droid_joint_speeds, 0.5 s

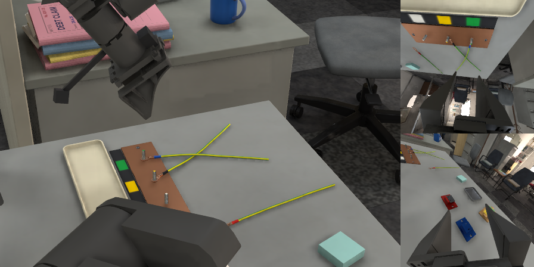R joints -58 8 134 57 20 35, 302 -368 121, 74 59 -32, 65 -52 55, 75. L joints 17 -16 123 37 91 1, 352 213 118, 55 -15 -82, 27 96 0, 45. Camera 6 -655 696, 39 73 -56, 89 -46 2

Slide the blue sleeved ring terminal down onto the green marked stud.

[0.00, 0.00, 0.00, 0.00, 0.00, 0.00, 0.00, 0.00, -0.02, -0.04, 0.08, 0.00, 0.00, 0.40]
